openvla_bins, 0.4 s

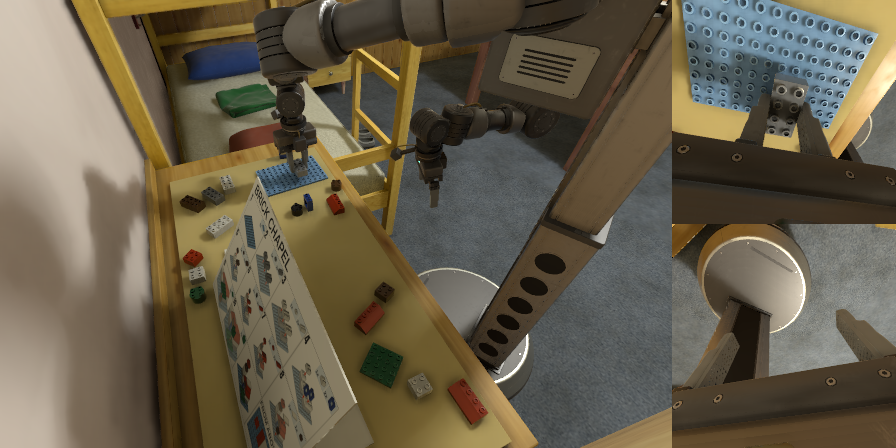R 266 -101 988, 19 65 73, -8 -73 67, 110. L -111 -172 1012, 2 69 72, 90 -33 30, 30. Base. Camera 665, -1 -69 -72

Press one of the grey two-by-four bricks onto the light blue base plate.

128 128 128 128 128 128 255 127 132 138 128 128 128 1 128 128 128
